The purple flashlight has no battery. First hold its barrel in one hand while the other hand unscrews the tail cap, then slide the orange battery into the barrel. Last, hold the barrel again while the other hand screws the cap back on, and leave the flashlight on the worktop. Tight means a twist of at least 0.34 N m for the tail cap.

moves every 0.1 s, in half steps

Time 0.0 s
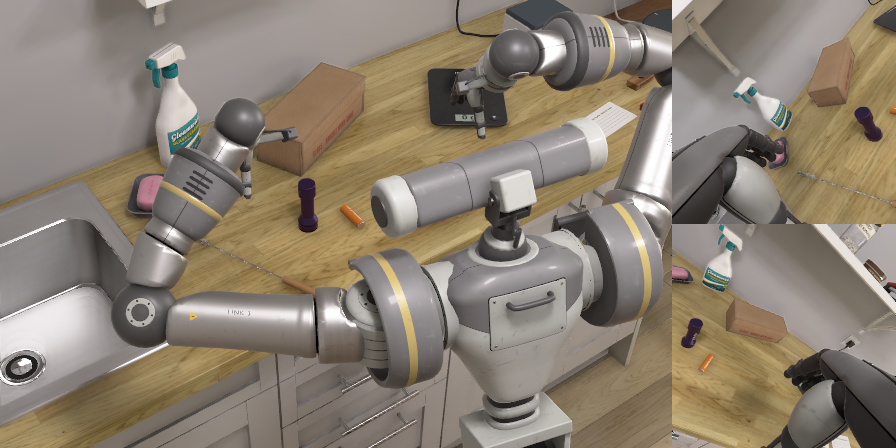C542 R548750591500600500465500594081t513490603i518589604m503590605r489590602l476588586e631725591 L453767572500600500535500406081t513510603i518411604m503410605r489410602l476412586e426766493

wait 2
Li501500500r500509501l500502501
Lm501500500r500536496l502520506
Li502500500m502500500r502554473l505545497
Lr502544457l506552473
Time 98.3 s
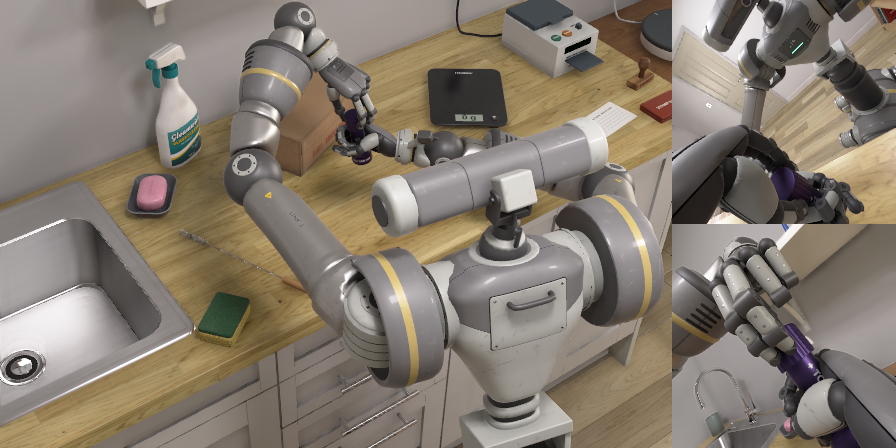C542 R492784611415515449447467579000t498548592i515533577m505532562r493522558l486524565e617801604 L500771617518598507420510559027t513480604i519443605m505441605r491465547l482465543e459759560

Lr500499500
Lt500485496m500508497
Lt500486497i500507499m500508498
Lt500494499i500503499m500503499
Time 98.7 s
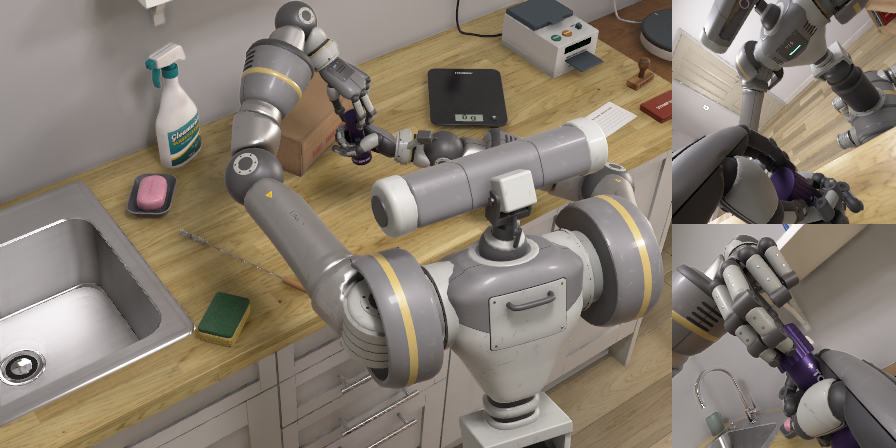C542 R491784611415516449447468579000t498548592i515533577m505532562r493522558l486524565e617801604 L500771617517598507421510560027t513480604i520443605m505441606r492464547l482465543e460759561

Lt500501500i499500500m500499500
Li499499500
Li500499500
Lt500501500i500499500m500499500
L500500500t500502500i500498500m500498500
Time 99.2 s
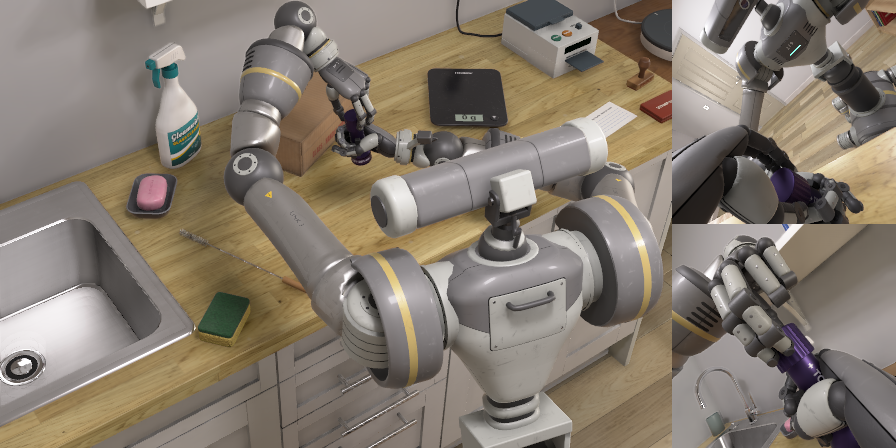C542 R491784611415515449447468578000t498548592i515533577m505532562r493522558l486524565e617801604 L499771616517598507421510560031t513483604i519441605m505439606r492464547l482465543e460759560

Lt500506500i500494500m500494500r500500501l500500501
Lt500509500i500490500m500492500r500502503l500501503
Lt500511500i501488500m500490500r500502505
Lt500511500i501488500m500489500r500501503l500501504
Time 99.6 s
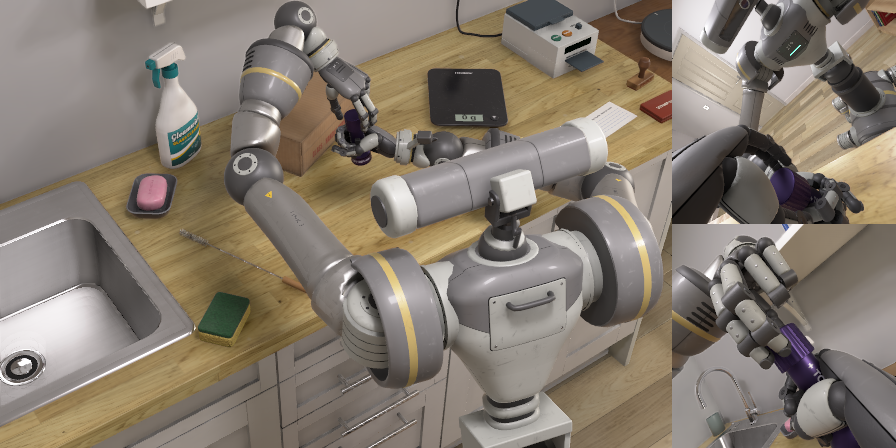C542 R491784611415515449447468578000t498548592i515533577m505532562r493522558l486524565e617801604 L500771616517598507421510560047t513491604i519431606m505431606r492466550l482466545e460759560

Lt500509500i500491500m500491500r500500502
Lr500500502l500500502
hold
Lr500500502l500500501
Lr500500502
L500500500502500499500
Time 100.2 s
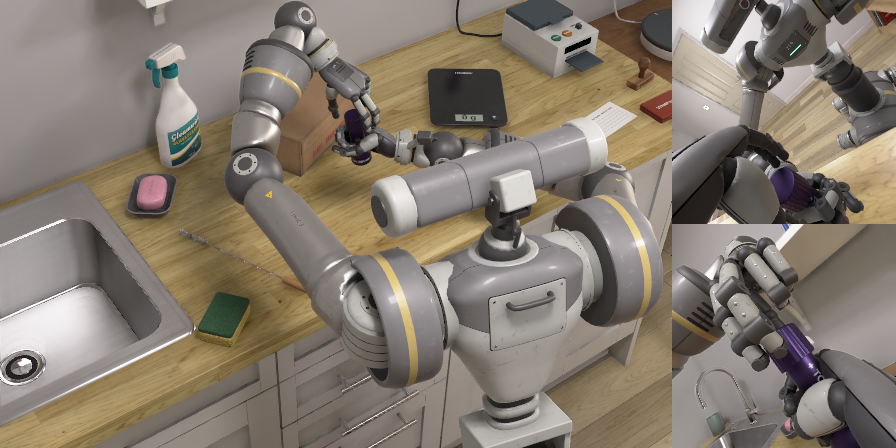C542 R491784611415515449447468578000t498548592i515533577m505532562r493522558l486524565e617801604 L500771616517598507421510560065t513500604i520422606m505422606r492466554l481467549e460759561

R499496498500498500500 L499498498512490488500l501500501
R499490498499496498500 L498496496525476476500r500500501
R499486498499496498500 L496494495532470473500
R502486499 L498494496535470474500l500501501
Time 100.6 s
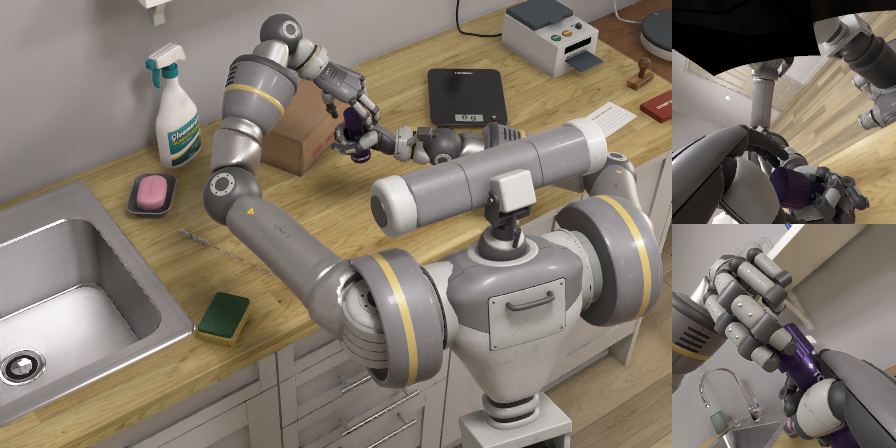C542 R491783611416515447446468578000t498548592i515533577m505532562r493522558l486524565e617795606 L500771617527594522415512552065t513500604i520422606m505422606r492466555l482467549e450765553

R502486499500496500500 L502494499533468477500e444534437
R499486498499494498500 L502494499534468479500
R499484498 L501494497538468481500
R502488499499498498500 L502494499538468483500
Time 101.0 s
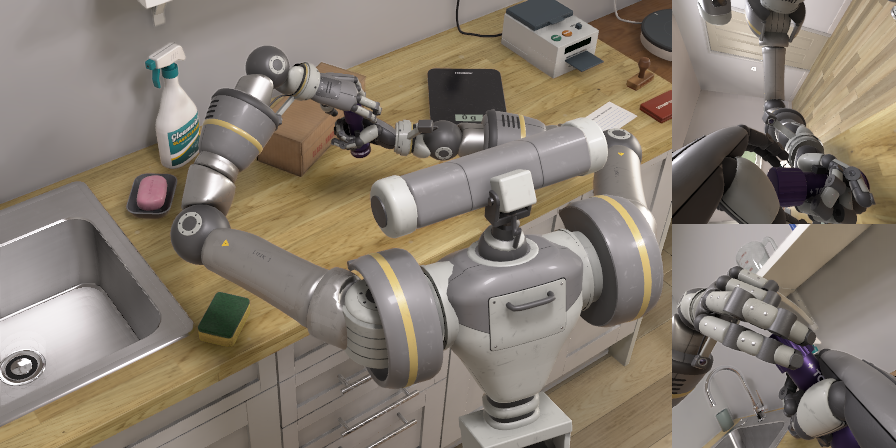C542 R491780610418515445443469576000t498548592i515533577m505532562r493522558l486524565e618785608 L500769617532579553407516534065t513500604i519422606m505422606r492466556l482467550e439773539

R503490501499496498500 L502492504537468486500
R503486501500496500500 L502492504538466488500
R501486497500496500500 L501490502540466491500
R501486497499496498500 L500492504539466494500e478502451
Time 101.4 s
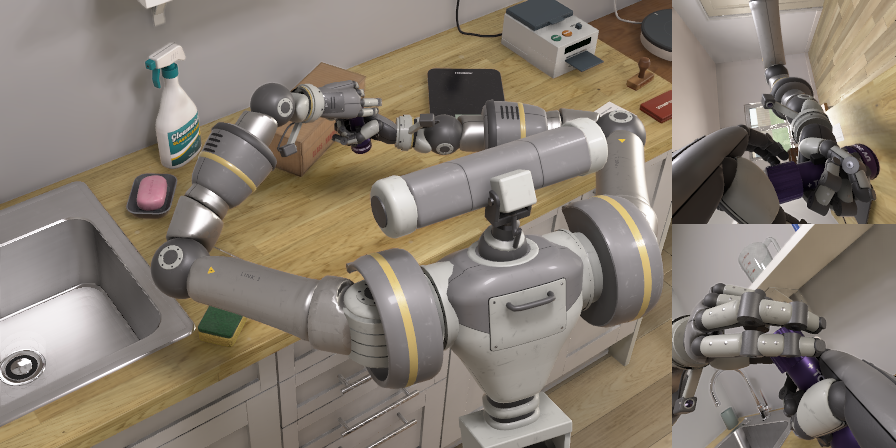C542 R492777610420515442441469575000t498548592i515533577m505532562r493522558l486524565e618775610 L500766619519553583402518511065t513500604i519422606m505422606r492466556l482468550e433778527

R500488500499496498500 L500492504535468496500
R500490500 L499490503533472496500
R502488499499498498500 L502490504532474499500
R502490499499496498500 L502492504531474502500e504542500
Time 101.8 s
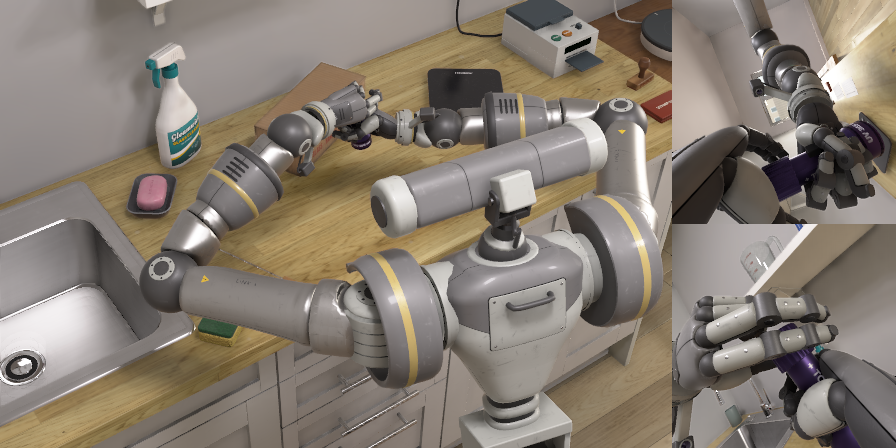C542 R492775610421515440439471573000t498548592i515533577m505532562r493522558l486524565e617768610 L499764620500529596402520494065t513500604i519422606m505422606r492466556l482468550e430778520

R500488500500496500500 L502490504532474503500e517576514
R500490500500496500500 L496490506533470505500e527590523
R502488499 L495486504535466506500e534590527
R501492497499498498500 L495488502528474503500
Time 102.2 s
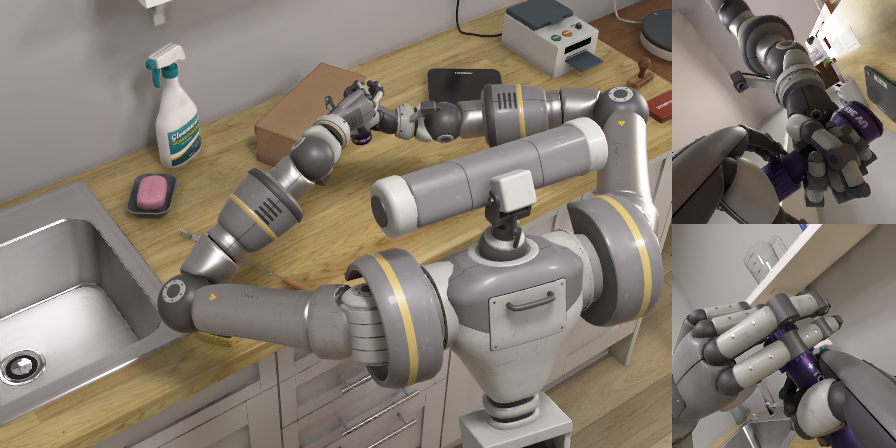C542 R492772610423515438437471572000t498548592i515533577m505532562r493522558l486524565e617762609 L498760621478504597405520478065t513500604i519422606m505422606r492466556l482468550e436795524

R500496500 L496494502
hold
L500498500501500502500
R500500500
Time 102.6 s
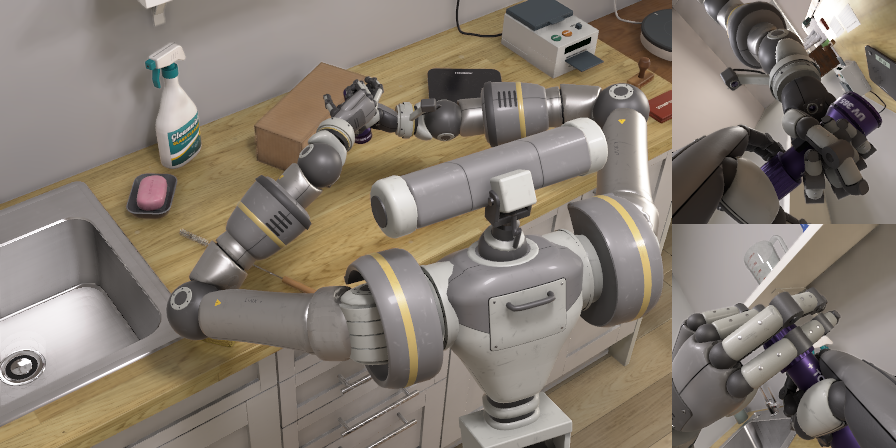C542 R492772610423515438436472572000t498548592i515533577m505532562r493522558l486524565e616761609 L498759621473499596406521474065t513500604i519422606m505422606r492466556l482468550e437799525

hold
hold
L497502512
L492506527501500502500
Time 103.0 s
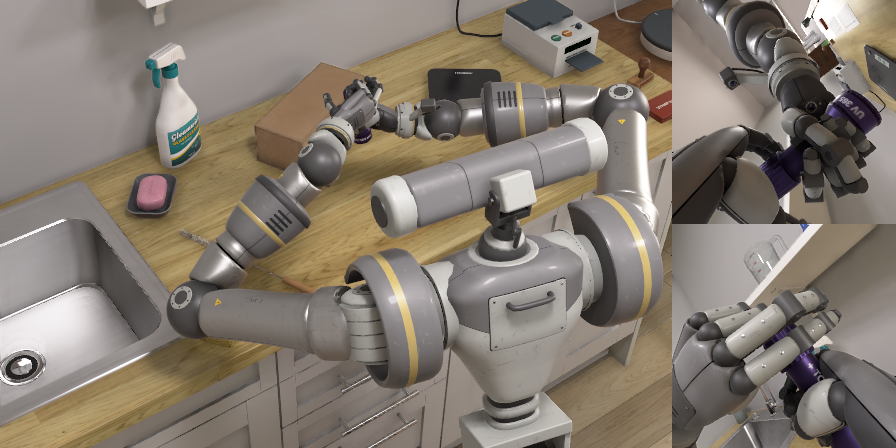C542 R492772610423515438436472572000t498548592i515533577m505532562r493522558l486524565e616761609 L498759621473499596406521474065t513500604i519422606m505422606r492466556l482468550e437799526

L491508534
L491506530499500503500
L496502517
hold
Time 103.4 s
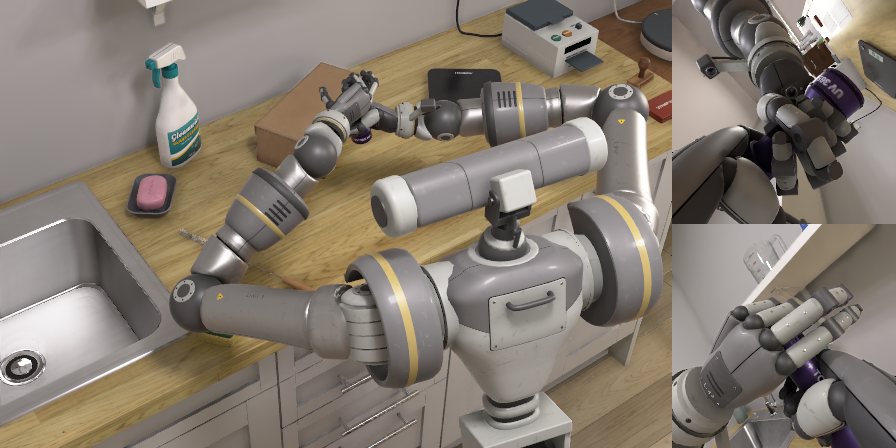C542 R492772610423515438436472572000t498548592i515533577m505532562r493522558l486524565e616761609 L496761628473498596405519474065t513500604i520422606m505422606r492466555l482468550e438798528

hold
hold
Lt498512499i498512500m498513500r500499508l501501505
Lt497517496i499516501m498513501r500498510l500498508
Li500519499m498518497r499497510l499498509
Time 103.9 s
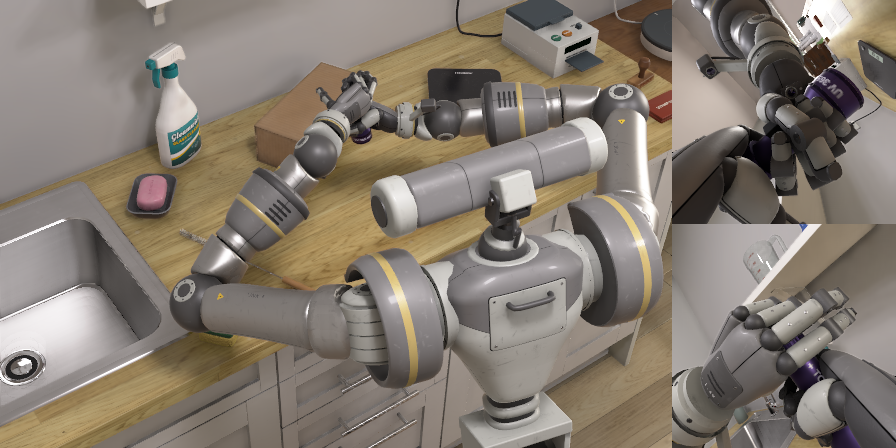C542 R492772610423515438436472572000t498548592i515533577m505532562r493522558l486524565e616761609 L496761628474499596405519474065t512506604i518428606m504428606r492466559l482468553e438798528

Li501518497m500518495r498496510l498497509
Li500518496m501517494r499495510l499496509
Li499517494m501516493r500494510l499495508
L498500501i498516493m500515491r500492509l499493508
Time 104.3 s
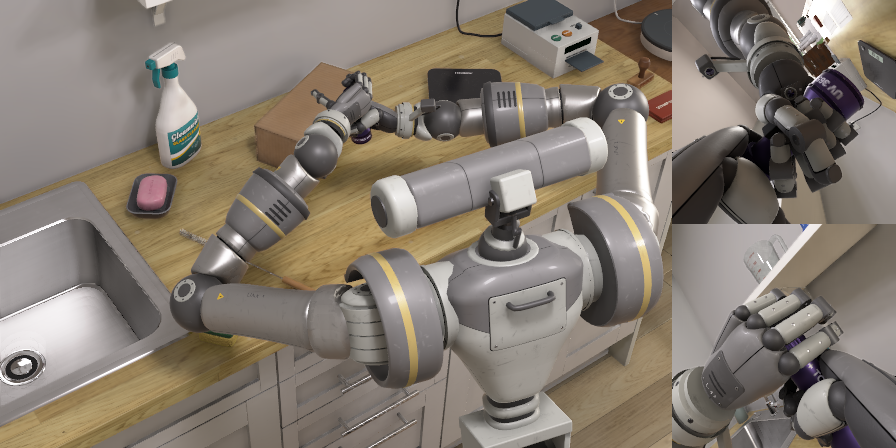C542 R492772610423515437436472572000t498548592i515533577m505532562r493522558l486524565e616761609 L496761628473499596405519474051t510516601i519454602m504452600r490461574l481463566e438798528

Li498515491m500514490r500491509l499492508
Li498514490m501513489r499490508l500494506
Li498513489m501511488r499489508l500496505
Li497512488m500510487r499489507l500497504
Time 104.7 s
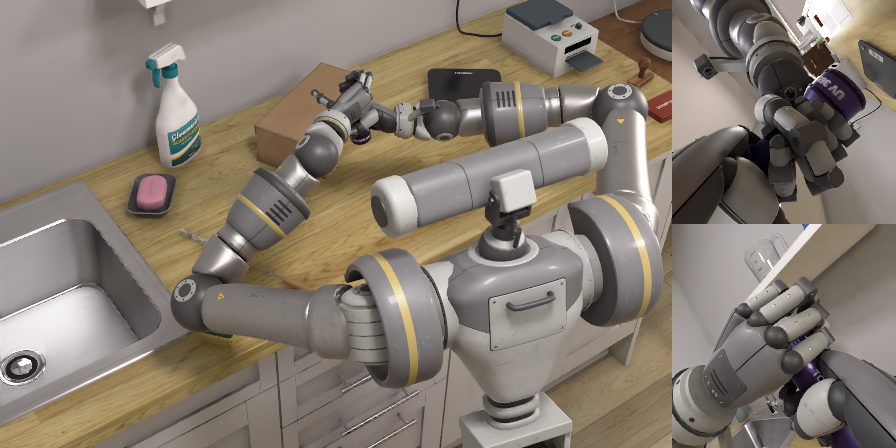C542 R492772609424515437436472571000t498548592i515533577m505532562r493522558l486524565e616761609 L496761628473499596405519474037t510517600i517469593m504467588r490451583l480456574e438798529

Li496511487m500508487r499492506l500498504
Li499504492m500505488r500494505l500498504
Li501500496m500502491r500495504l500498504
Li501499499m500500493r500495504l500497504
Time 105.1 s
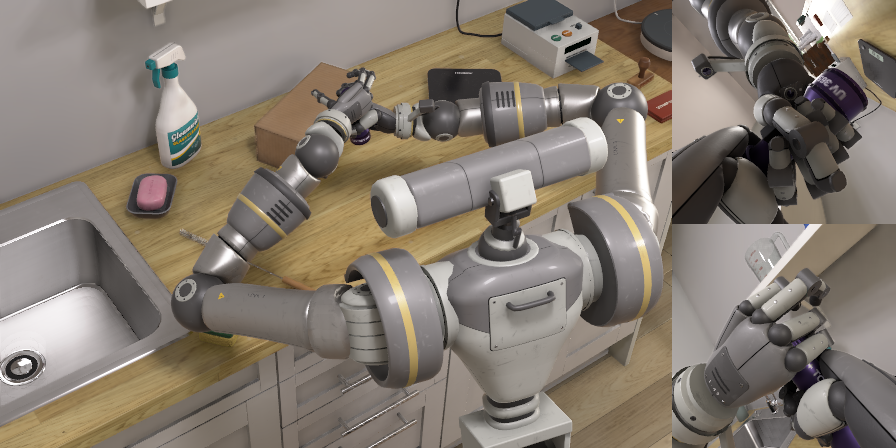C542 R492772609424516437436472571000t498548592i515533577m505532562r493522558l486524565e616761610 L496761628473499596405519474028t510517600i514477581m505477572r489440591l480453579e439798529

Li500500499m500499494r500495504l500497504
Li500501497m500498495r500496504l500496503
Lm500498495r500496503l500496503
Li500501496m500498495r499496503l500496503
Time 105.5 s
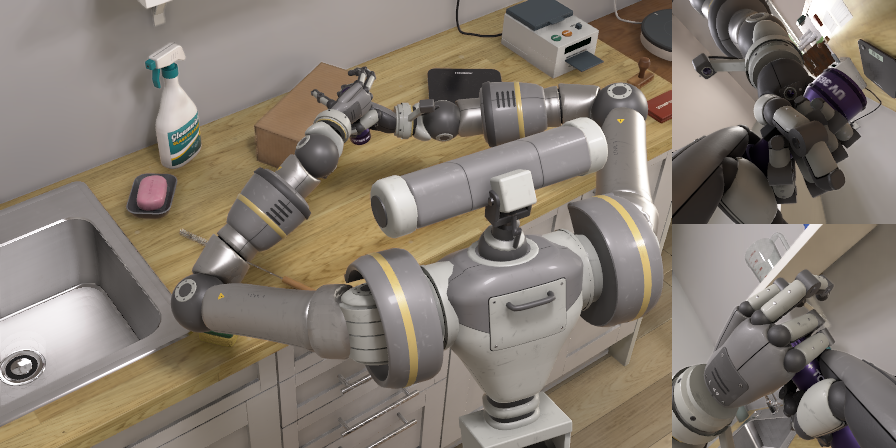C542 R492772609424516437436472571000t498548592i515533577m505532562r493522558l486524565e616761610 L496761628473499596405519474029t510517600i515475580m505475566r489434597l480448584e438798529

Lm500498495l500497503
Li500501498m500498495l499496503
Ll499496502
Lm500498495l499496502
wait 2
Lt499494502l500496502
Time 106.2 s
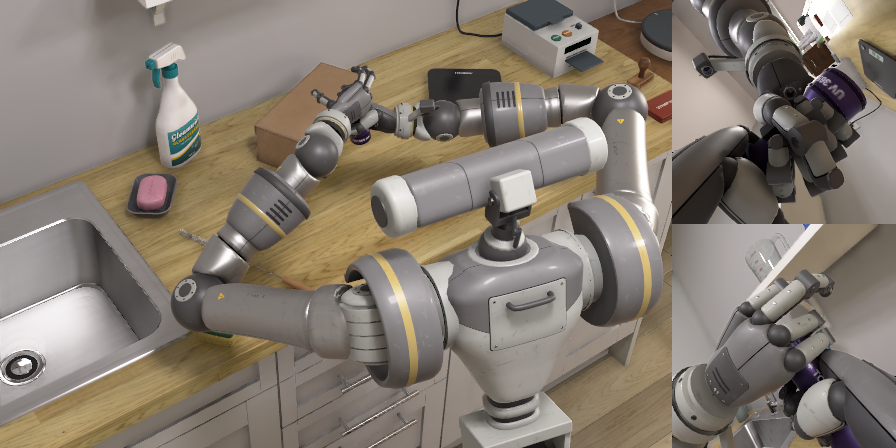C542 R492772609424516437436472571000t498548592i515533577m505532562r493522558l486524565e616761610 L496761628473499596405519474030t510517600i516475579m505475564r488431599l478440590e438798529

Lt501482504
Lt502476505l499495501
Lt504465503l499494501
Lt505461498
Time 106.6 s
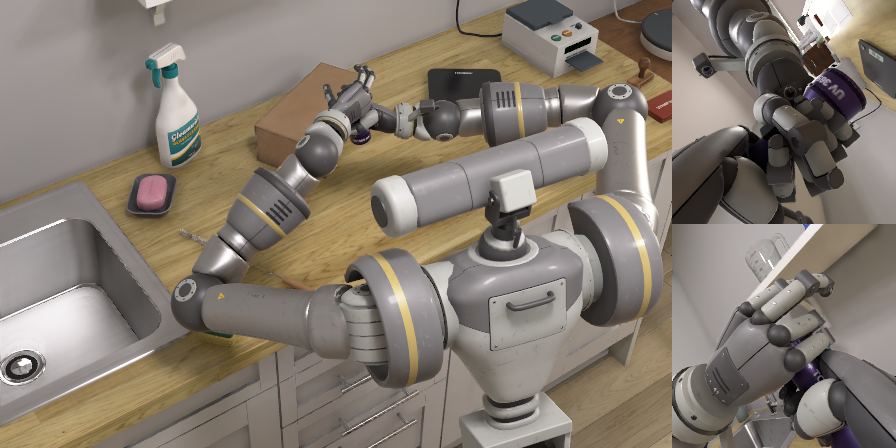C542 R492772609424516437436472571000t498548592i515533577m505532562r493522558l486524565e616761610 L496761628473499596405519474000t512487606i516475579m505475564r488431599l477433592e438798529

Lt507458489l499496500
Lt508460480
Lt508462477i500504496
Lt507466476i499505495
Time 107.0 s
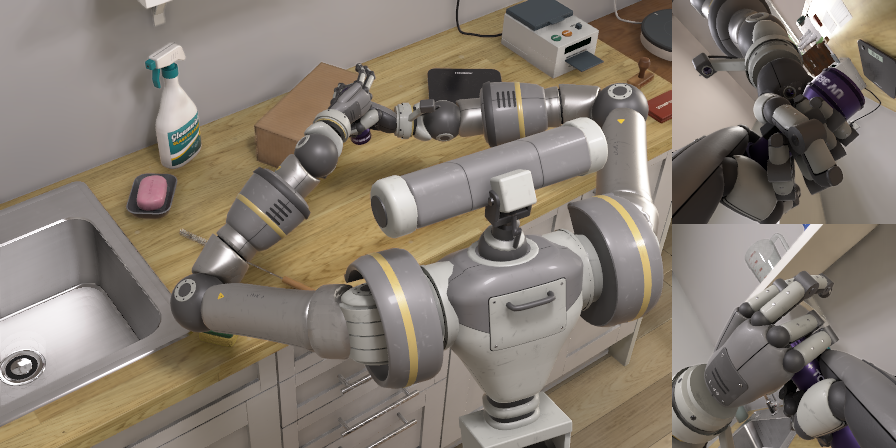C542 R492772609424516437436472571000t498548592i515533577m505532562r493522558l486524565e616761609 L496761628473499596405519474000t515465600i517469578m505474564r488431599l477431591e438798529

Li499506496
Li499506496m500499496
Lt505475482i500506497
L500500500502504499500t505476484i500505497
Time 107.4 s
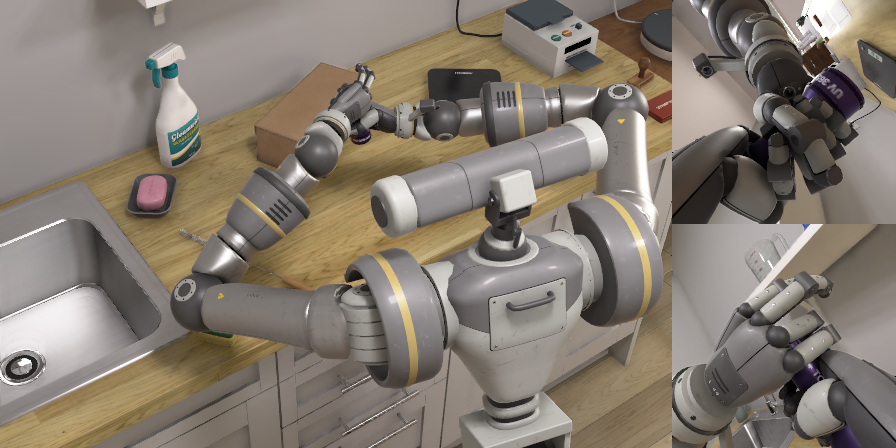C542 R492772609424516437436472571000t498548592i515533577m505532562r493522558l486524565e616761609 L496761628473499596405519474000t516459596i517466574m505474564r488431599l477431591e438798529

L504500500503516501500
L509500500506530504500
L511498500508536503500t504477485
L511498500508538503500
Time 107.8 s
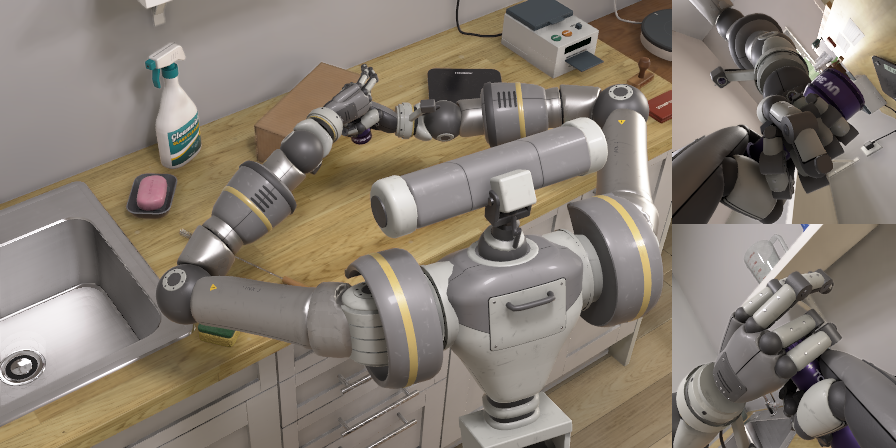C542 R492772610423516438436472572000t498548592i515533577m505532562r493522558l486524565e616762609 L498760629491495599402518492000t517457596i518464574m504474565r488431599l477431591e434790525

L511498500507534501500t504477484
L506498499506528499500
L504498498507530501500e498406496
L505498498507534501500t505477482
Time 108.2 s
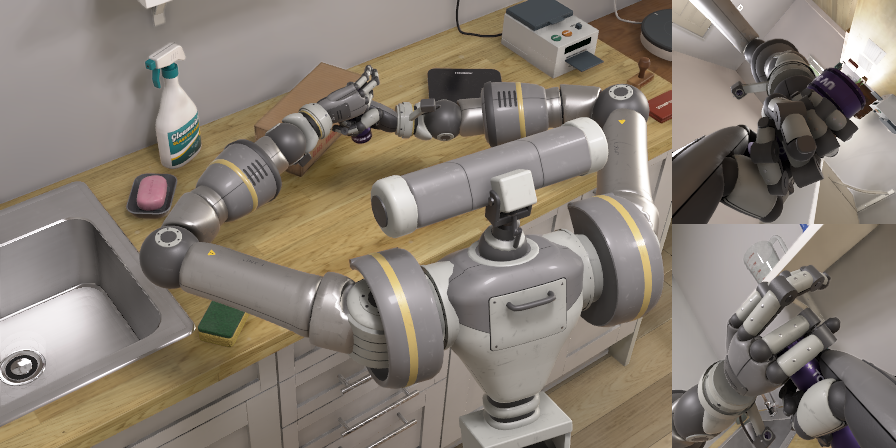C542 R492772610423516438437472572000t498548592i516533577m505532562r493522558l486524565e616761609 L501759629517490598403516519000t517456596i518464574m504474565r488431599l477431591e431767523

L510500498508536503500
L510500498508538503500e515456524
L508502499505532502500
L505500498504518500500
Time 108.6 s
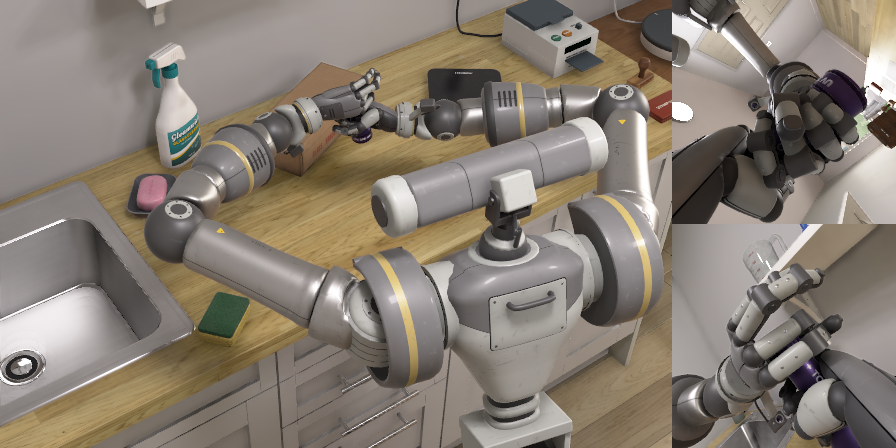C542 R492772610423516439437472572000t498548592i516534578m505532562r493522558l486524565e616761609 L503759628538488592409513540000t517456596i518464574m505474565r488431599l477431591e434757526

L502502499
hold
hold
Li499505489
hold
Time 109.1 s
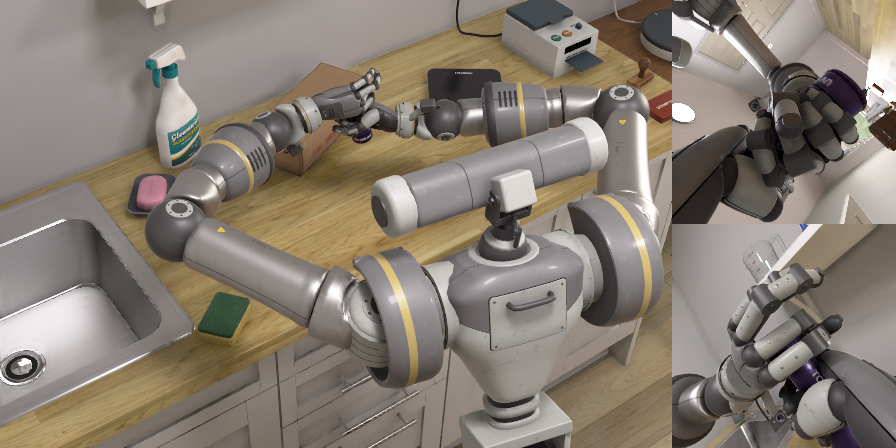C542 R492772610423516439437472572000t498548592i516534578m505532562r493522558l486524565e617762609 L504759628539488591409513540000t517455595i518463573m505474564r488431599l477431591e434757527

Lt504477483
L502502499t504478483i499505489
Li499505490
Lt505478483
hold
Lt505478482
hold
hold
Li499506490m500498494
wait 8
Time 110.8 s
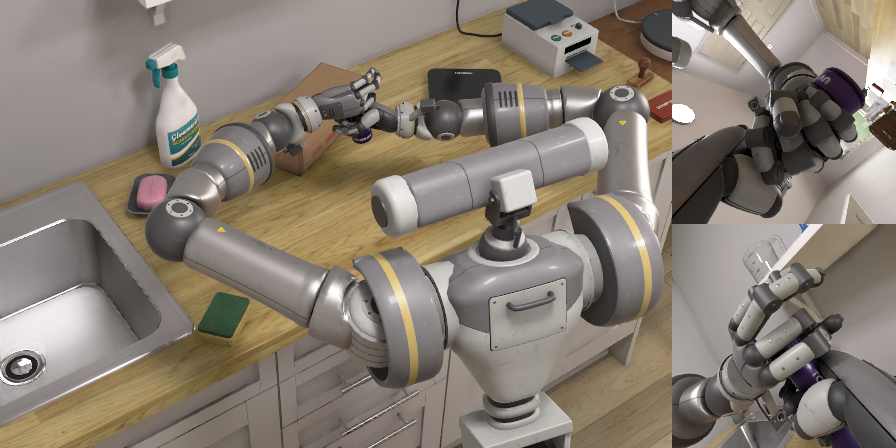C542 R492772610422516439437472572000t498548592i516534578m505532562r493522558l486524565e617762609 L504759628539487591409513540000t517452594i518461572m505473564r488431599l477431591e434757527

L505502498504516500500
L507502497506528499500
R501498497499496503500 L509502496506530499500
L508504494506532499500
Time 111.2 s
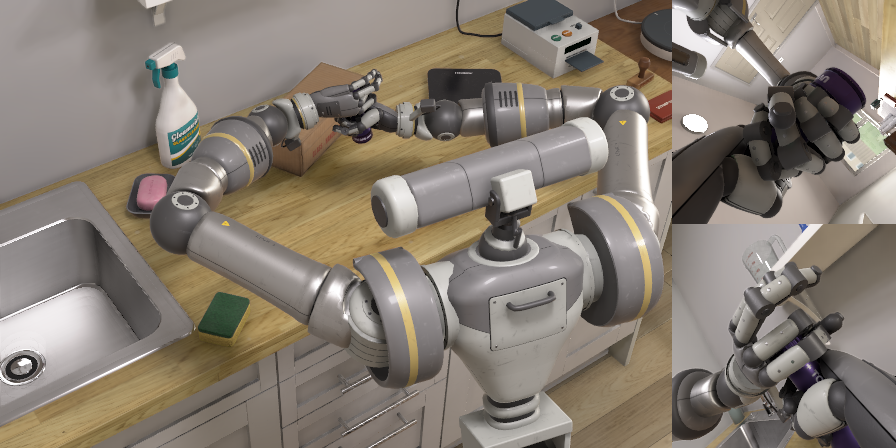C542 R492772610422516439437472573000t498548592i516533577m505532562r493522558l486524565e617762609 L505759628550486585415511552000t517452594i518461572m505473564r488431599l477431591e436756530

L508502492506532499500
L508502494506530499500
R500498500 L505504496505522498500
hold
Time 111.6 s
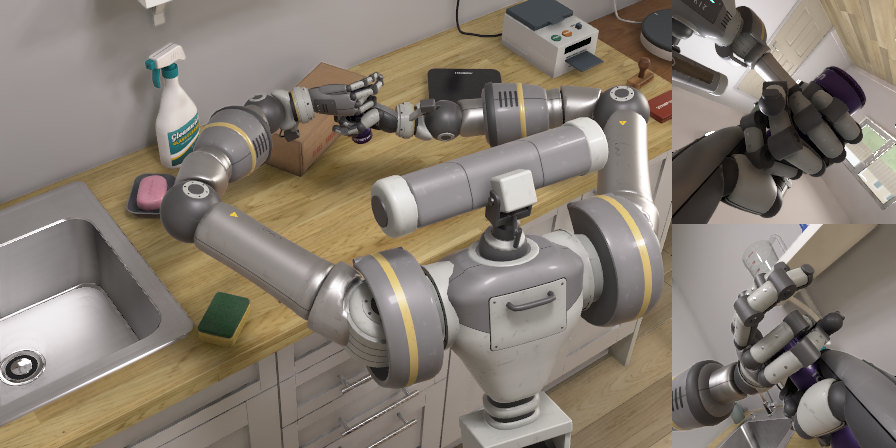C542 R492772610422516439437472572000t498549592i516532576m505533562r493522558l486524565e617762609 L507759626565485575425507566000t517451594i518461571m505473563r488431599l477431591e439755536

hold
hold
L507502495505520498500
L508502492508534499500
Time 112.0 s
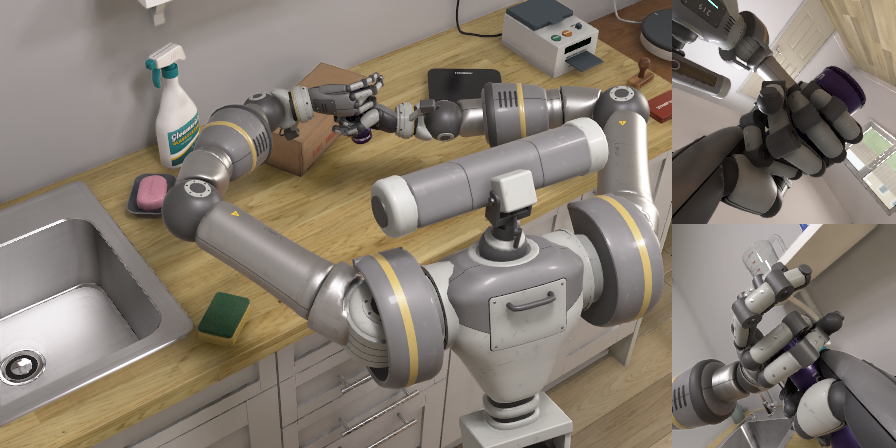C542 R492772610422516439437472572000t498549592i515532576m505533562r493522559l486524565e617762609 L507758626568484571429506570000t517451594i518461571m505474563r488431599l477431591e440755537

L509504492506540499500e532504547
R502498499 L507504491506538499500e532504547
L505502491504526498500
hold
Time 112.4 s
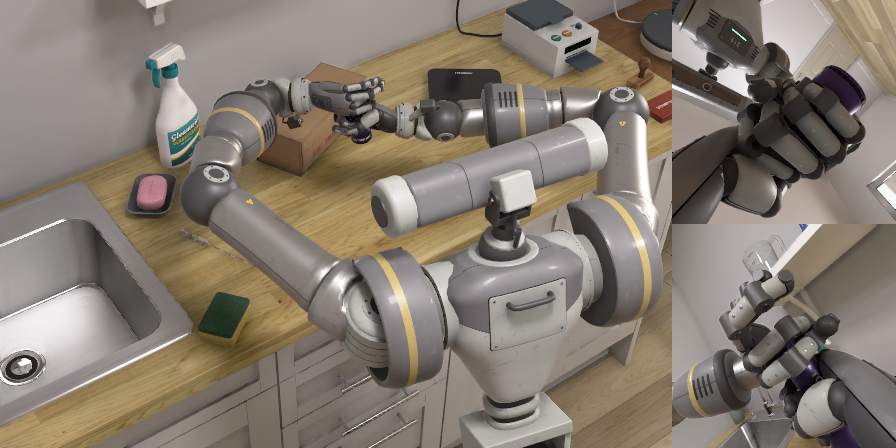C542 R492772610422516439437472573000t498549592i515532576m505533562r493522559l485524565e617763610 L509758624582483554445503584000t517451594i518461571m505474563r488431599l477431591e445755545

hold
hold
R503498497496484502500 L501504497503510497500
R507498495494470501500 L501504497504514498500
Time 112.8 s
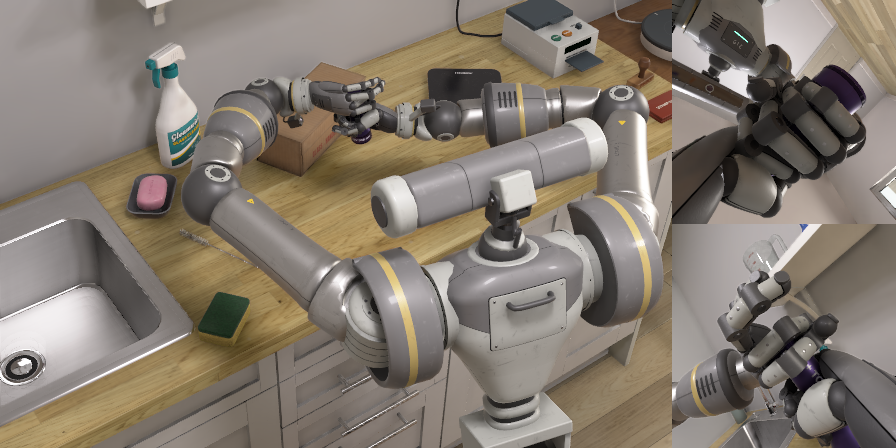C542 R492772610424515436435473571000t498549592i515532576m505533562r493522559l485524565e616760609 L509758624583482552447502585000t517451594i518461571m505474562r488431599l477431591e445756546

R508496494496464500500 L500502496502514499500
R510498493495466498500 L502502495501512497500
R509500496497476497500 L501504497501510497500
hold
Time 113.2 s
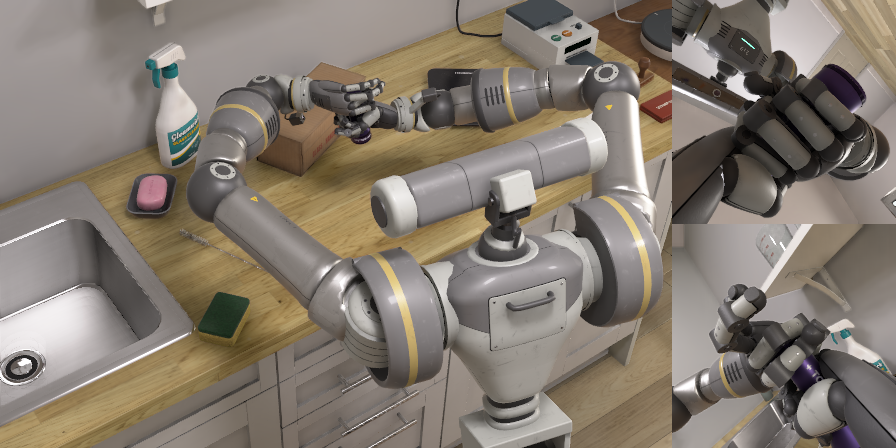C542 R494772608439514422422476557000t498549592i515533577m505533562r493522559l485525565e609749608 L510758623586482547452502588000t517451594i518461571m505474562r488431599l477431591e447756548

R503498501 L499502498t504478482
L499502498502504499500
Lt503483488i499505493m500498497
Lt501494496i500502498m500499499
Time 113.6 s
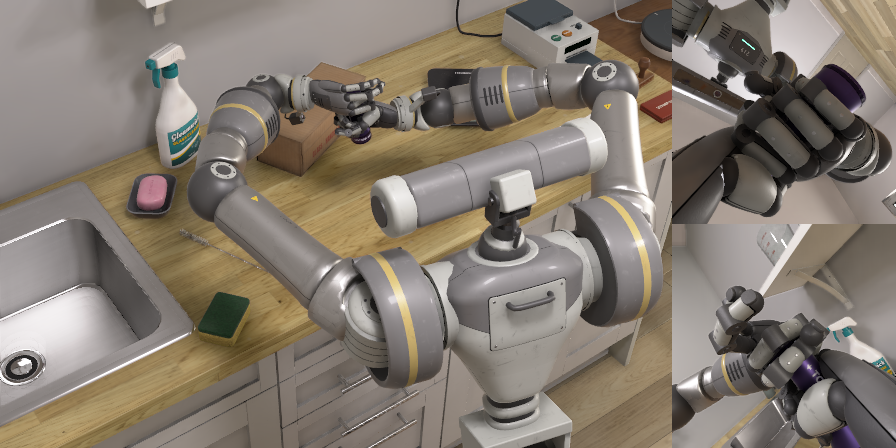C542 R494772608440514421421476556000t498549592i515533577m505533562r493522559l485524565e609748608 L510758623586482547452501588000t517451594i518461571m504473563r488431599l477431591e447756548

Lt501500500i500501500m500500501
Lt500500499i500500499
Lt500500499i500499500m500499500
R501498502501498502500 Lm500498500
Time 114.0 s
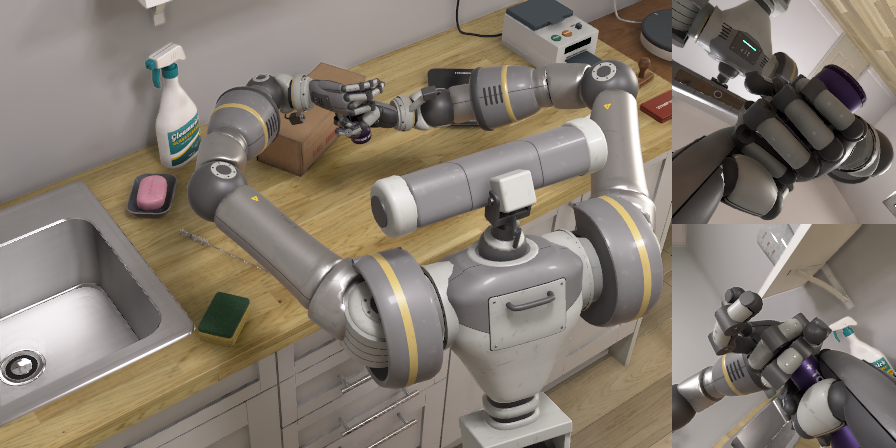C542 R494772608440514421421476556000t498549592i515533577m505533562r493522559l485524565e609748608 L510758623587482547453501588000t517454595i518461572m504474564r488431599l477431591e447756548

Lt498510504i500496514m500492516r501516492l503518497
Lt496525508i502479529m500478532r503532478l505535481
Lt495536508i502469530m501456538r503530471l505533472
R502500499 Lt496534505i502470518m501468525r503519471l502518471
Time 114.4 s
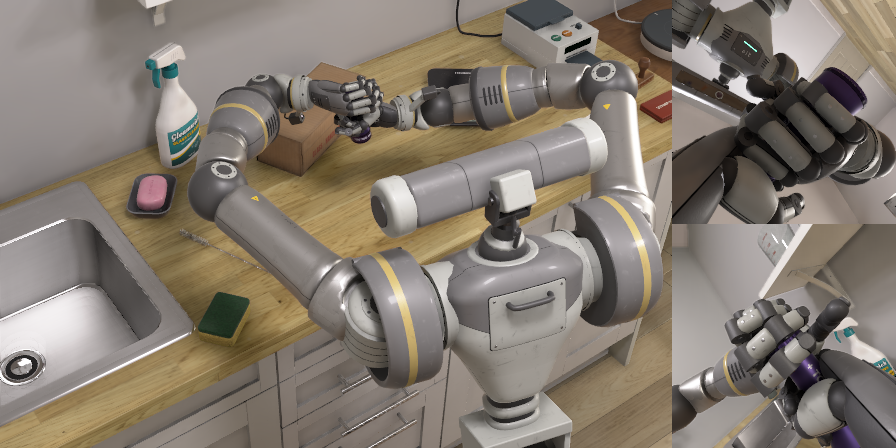C542 R494771608440513421421476556000t498549592i515533577m505533562r493522558l486524565e609748608 L509758623587482546453501589028t513482603i519437603m505445601r491462574l481466569e447756548

Lt499520502i501478506m501476509r501506481l501505481
L502502499t500508500m500489501r500502488l501501487
Lt500501500r500501495l501501494
Lm500496501r500500498l500499495
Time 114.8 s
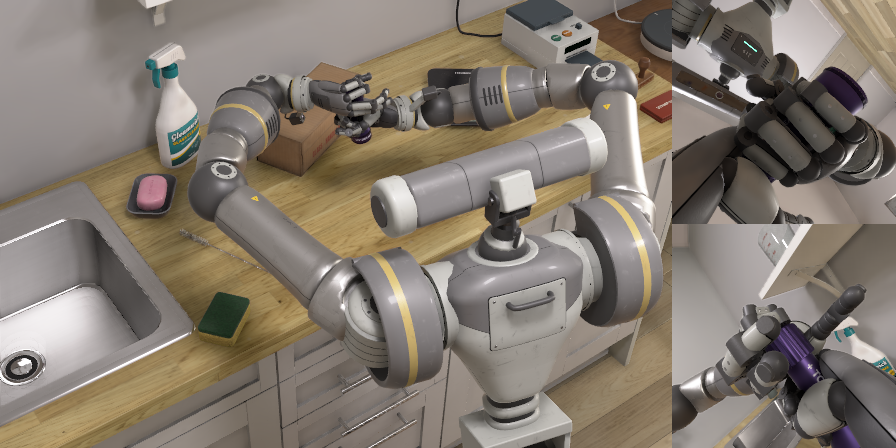C542 R495772608441513421420476555000t498549592i515533577m505533562r493522558l486524565e609749608 L510758623587482546454501589057t512495604i520421606m505429604r491466559l482468554e447756548

Li500501500m500498501r500500498l500499497
Lr500500498
Li500503499
Li500503500r500500498l500500499
L500502500498500501500i500503500
L495508498490498517500i500502500
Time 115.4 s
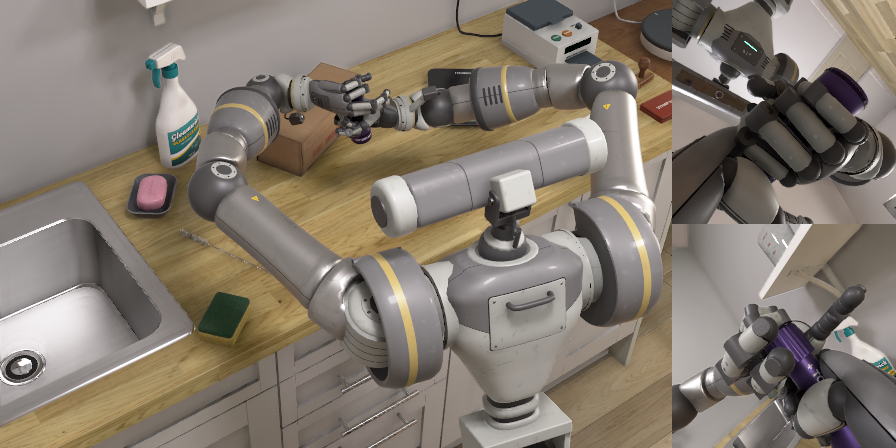C542 R495772608441513421420476555000t498549592i515533577m505533562r493522558l486524565e609749608 L509759623587485546453502588056t512495604i520425606m505427605r492466556l482467550e447756548

L489512496479494533500i500502500
L486510493474490540500
L486510493470486541500e501440473
L484510494467480540500
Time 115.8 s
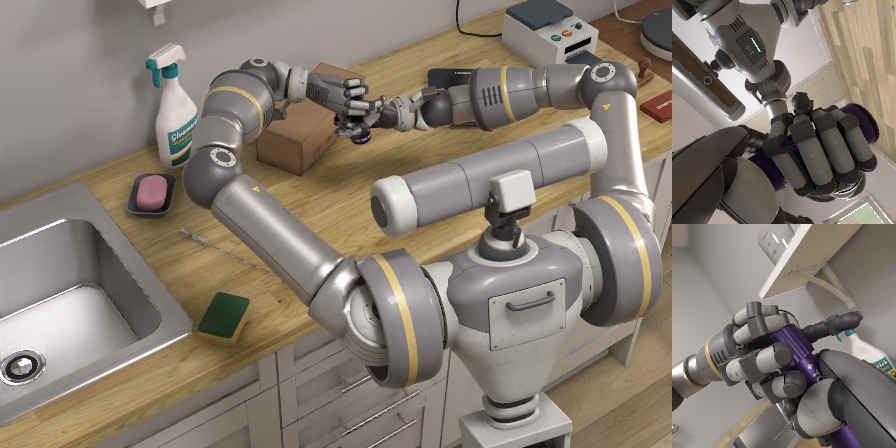C542 R494772608441513420420476555000t498549592i515533577m505533562r493522558l486524565e609749608 L506762622582522553445504583056t512495604i520427605m505427605r491466556l482467550e447746544

L483506492465476539500
L484502489462474538500
L487500490461474536500e509456476
L490496491460474533500e508472488
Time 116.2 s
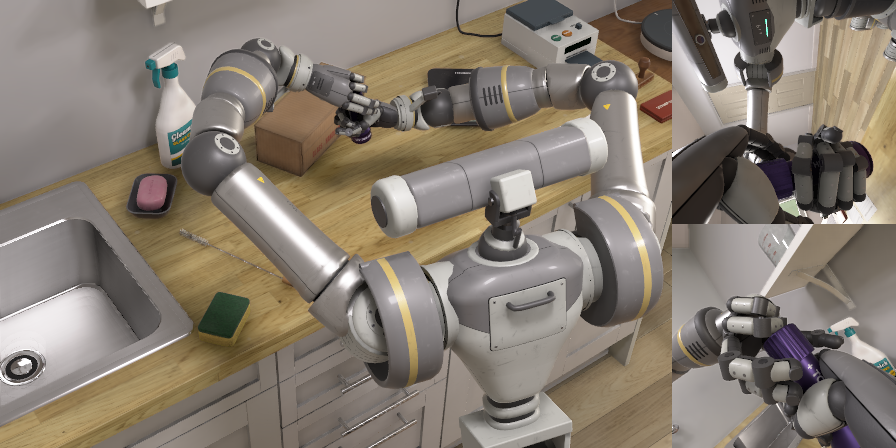C542 R495771608441513421420475555000t498549592i515533577m505533562r493522558l486524565e609749608 L503763620562554556430507571056t512495604i520427605m505427605r491466556l482467550e449734538

L490494491456474530500e511478495
L492490491454476529500e517480504
L496484491453478527500e527478517
L499482494454482524500e534482529
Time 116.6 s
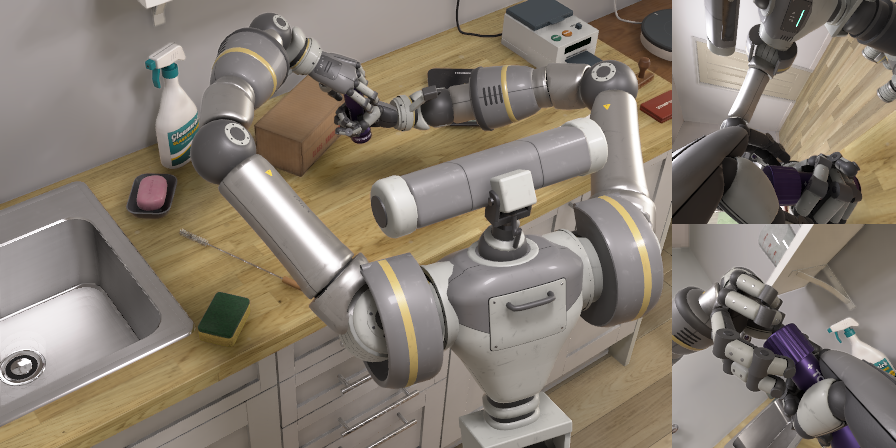C542 R495771608441513421421475555000t498549592i515533577m505533562r493522558l486524565e609748608 L500762617535586538415512551056t512495604i520427605m505427605r492466555l482467550e453729539

L498484496453486523500e540488537
L497486499452492521500e554488549
L500484500456498519500
L503488501473500514500
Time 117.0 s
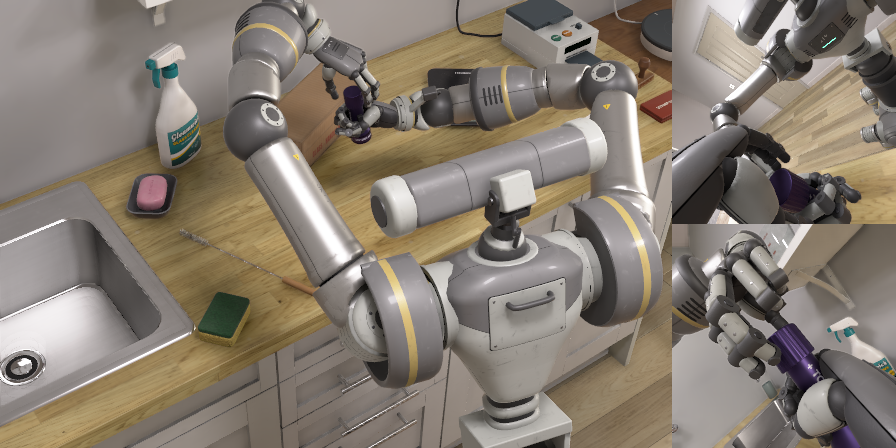C542 R495772608441513421420475555000t498549592i515533577m505533562r493522558l486524565e609749608 L499759616519598509411513543056t512495604i520427605m505427605r492466555l482467550e464726548

hold
hold
hold
hold
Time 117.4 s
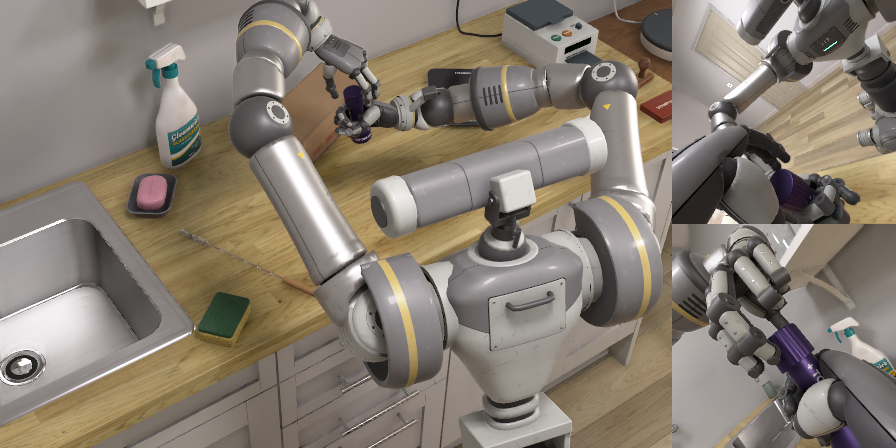C542 R495771608441513421420475555000t498549592i515533577m505533562r493522558l486524565e609748608 L499759616518598507410513543056t512495604i520427605m505427605r492466555l482467550e466726550

hold
L500502500t500496500i500503500m500504500
L502502504t500494500i500504500m500505500
R500500500 Li500505500m500505500
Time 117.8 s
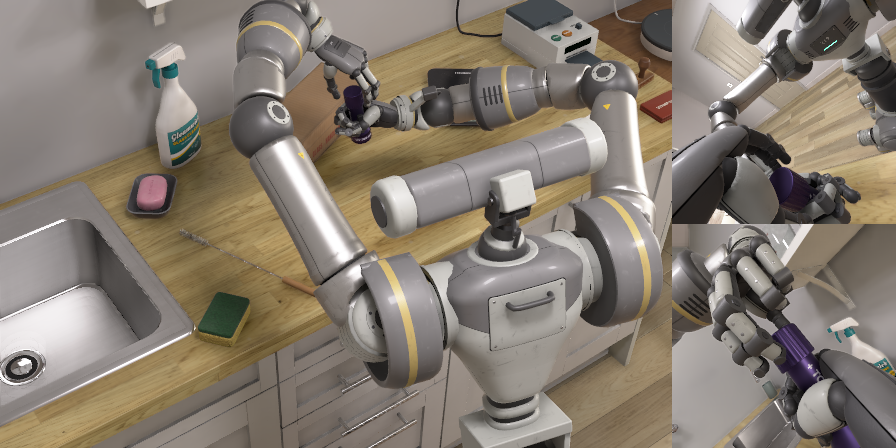C542 R495771608441513421420475555000t498549592i515533577m505533562r493522558l486524565e609748608 L499759617518598508410513543050t512492604i520429605m505430605r492466555l482467550e466727550

Lt500495500i500505500m500505500
Lt500496500i500505500
Lt501495500i500502500m500503499
Lt501500500i500501500m500501500
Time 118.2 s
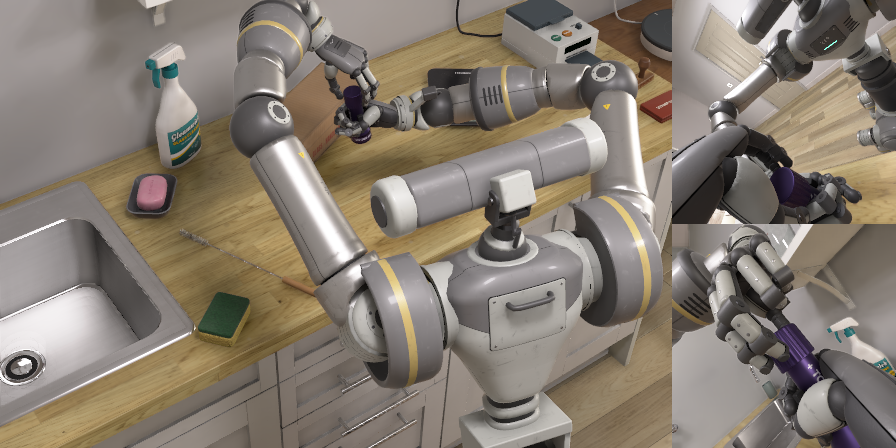C542 R495771608441513421420475555000t498549592i515533577m505533562r493522558l486524565e609749608 L499759617518598508410513543039t513486604i520434605m505435605r492466555l482467550e466727550

Lt500498500i500504500m500504500
Lt500495500i500507500m500507500
Lt500491500i500510500m500505500
Lt500496500i500506500m500505500
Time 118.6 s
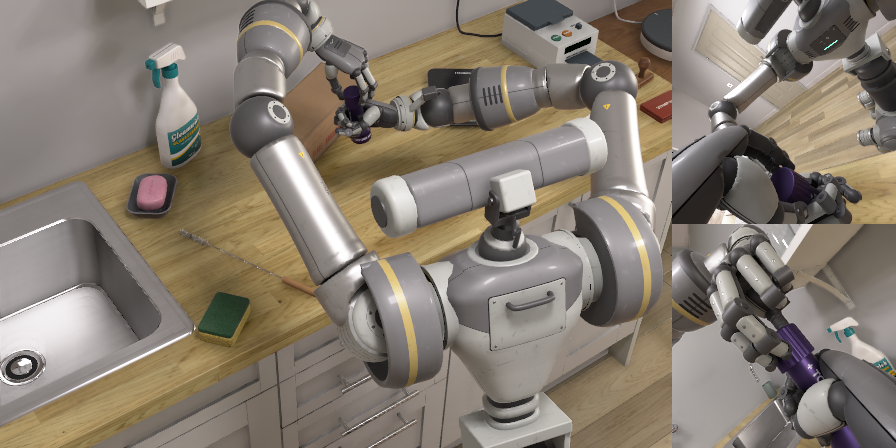C542 R494772608441513421420475555000t498549592i515533577m505533562r493522558l486524565e609749608 L499759617518598508410513543029t513482605i520442606m505440605r492466555l482467550e466727550

Lt500501500i500501500m500501500
Lt500493499i499503499m500505499r500500499l500500499
Lt501484496i499507498m500508497r500500497l500500498
Lt502479494i499510497m500510496l501500498
Lm500510496l501499498
Lt501480494i499511497m500512496r500500498l501499498
Lr500500498
Lr500500498l500500498
Rt506522485m500496497r499500496l501499497 Lr500500498l500500498
Rt501507495i500500499m500499499r500500499l500499499
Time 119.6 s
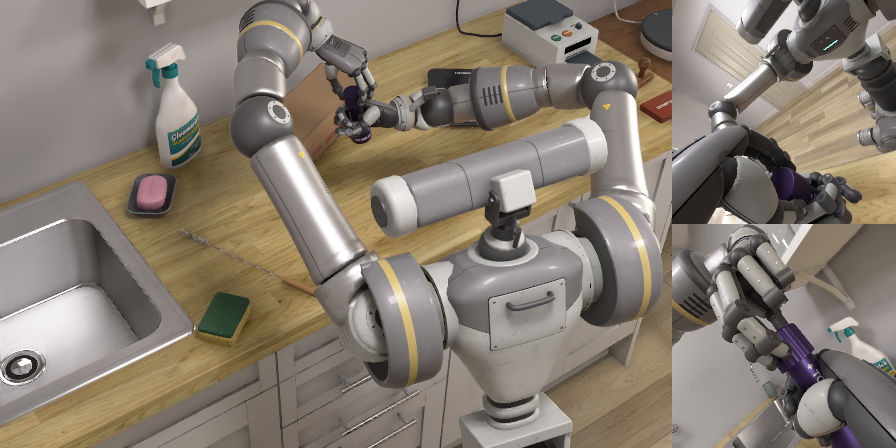C542 R494772608441513421420476555000t498549592i515533577m505533562r493522558l486524565e609748608 L499759617518598508410513543026t513480604i520443605m506441605r492466551l482466546e466727550

Rt500499500i500501500m500501500r501500500l499500500 Lr500500498l500500498
Rt499499499m500502500r500501500
Ri500500501m500502500l500501500 L500500500
Rt499500499i500500501m500503500r499501500l499501500 Lt502480494r500499499l500499499
